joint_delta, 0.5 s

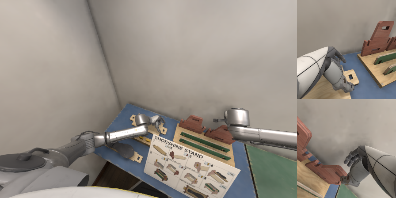R joints 61 76 -98 121 23 -75 89, 571 -424 226, -9 -40 -91, 98 -21 0, 42, tips 14 22 134, 25 81 135, 6 80 135, -11 82 131. L joints 25 28 -60 94 24 -33 65, 565 -12 64, -14 -57 -81, -97 24 0, 52, tips 11 -5 134, 16 -98 135, 6 -47 80, -11 -43 71. Torso joints 923. Base. Camera 137 15 804, 69 14 -71, 20 -98 0

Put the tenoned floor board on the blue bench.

R501494498495499492496504t499497501i500501501m500501500r500500500 L500500501501501498499501t500500500i500500500m501500500r500500501 B500500500
